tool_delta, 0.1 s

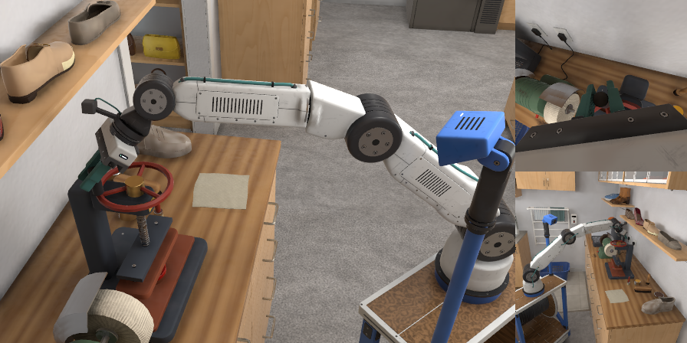R -344 660 840, -66 70 -25, -36 0 93, 22. Camera 1024, 0 61 80, 100 0 0

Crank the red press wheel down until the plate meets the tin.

R488555489500501500497
